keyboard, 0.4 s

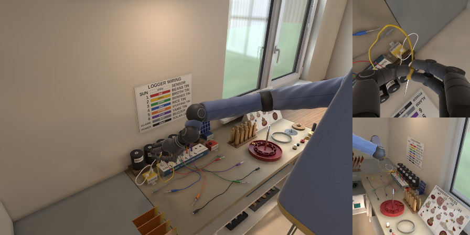R -106 702 910, -59 73 34, -80 -59 -10, 2, tips 0 -14 159, 15 10 160, -15 10 161. Base. Camera 937, -1 46 89, 100 3 0

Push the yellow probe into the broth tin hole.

> a38 r13 w52 k15 e21 j22 x2
